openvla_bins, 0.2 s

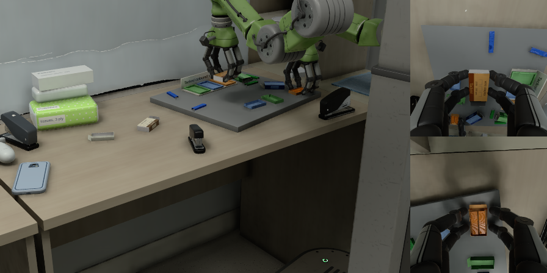R 310 -158 1890, -1 92 39, 61 31 -73, 38, tips 18 -27 147, 18 27 147, -18 27 147, -18 -27 147. L 54 -184 1742, 4 90 44, -74 -27 62, 32, tips 18 24 146, 18 -24 146, -18 -24 145, -18 24 146. Base. Camera 625, 1 -92 -39

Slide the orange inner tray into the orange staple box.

127 128 129 128 128 128 77 128 128 128 128 128 128 128 128 128 128 128 128 128 128 128 128 128 128 34 128 128 128 128 128 128 128 128 128 128 128 128 128 128 128
